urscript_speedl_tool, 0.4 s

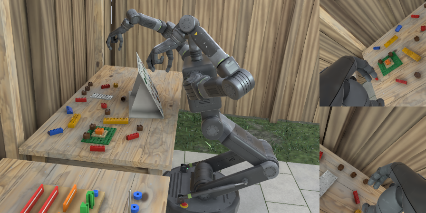R -249 436 1952, 0 100 0, -99 0 11, 38, tips 15 20 124, 24 73 125, 6 73 125, -10 40 66, -22 39 60. L 26 370 1317, 0 100 0, 99 0 -11, 44, tips 15 -17 124, 23 -76 125, 6 -76 125, -10 -40 66, -21 -39 59. Base. Camera 724, 2 38 92, 100 -6 0

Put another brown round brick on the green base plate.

speedl(in_tool([0.000, 0.002, 0.000, 0.00, 0.00, 0.00]), a=5) # right
rq_move(155) # right
set_thumb([0.000, 0.000, 0.000]) # right
set_index([0.000, 0.000, 0.000]) # right
set_middle([0.000, 0.000, 0.000]) # right
set_ring([0.000, 0.000, 0.000]) # right
set_little([0.000, 0.000, 0.000]) # right
speedl(in_tool([-0.001, 0.006, -0.003, 0.00, 0.00, 0.00]), a=5) # left
rq_move(130) # left
set_thumb([0.000, 0.006, 0.000]) # left
set_index([0.000, -0.007, 0.000]) # left
set_middle([0.000, -0.010, 0.000]) # left
set_ring([0.000, 0.000, 0.000]) # left
set_little([0.000, 0.000, 0.000]) # left
set_base([0.000, 0.000, 0.000])
